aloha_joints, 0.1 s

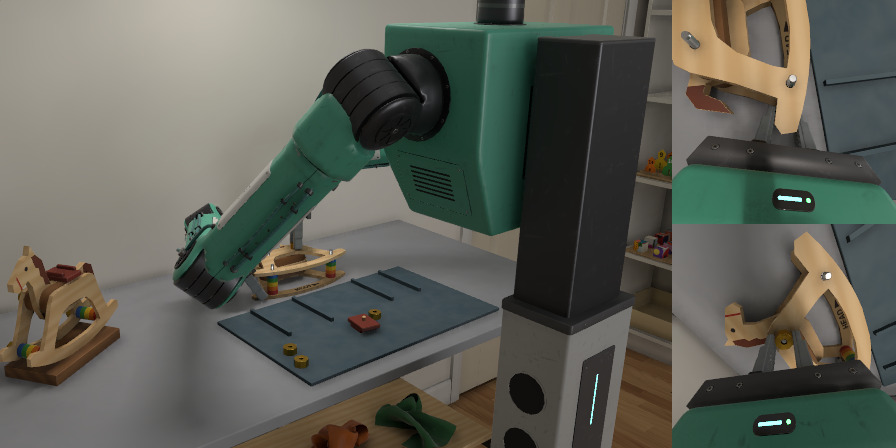R joints 64 15 -81 67 -114 82 163, 668 -60 83, 0 -1 -100, -93 37 0, 25. L joints 36 22 -45 72 72 -80 100, 594 99 17, -16 -53 -83, -95 30 0, 26. Torso joints 721. Base. Camera -683 951 673, 73 -61 -31, -64 -77 2
[0.621, 0.385, -0.793, 1.256, 1.257, -1.392, 1.737, 0.24, 1.110, 0.261, -1.410, 1.165, -1.998, 1.433, 2.852, 0.23, 0.721, 0.000, 0.000, 0.000]

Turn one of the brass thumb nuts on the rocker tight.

[0.620, 0.385, -0.793, 1.256, 1.257, -1.391, 1.736, 0.24, 1.123, 0.265, -1.433, 1.175, -1.988, 1.418, 2.655, 0.32, 0.721, 0.000, 0.000, 0.000]
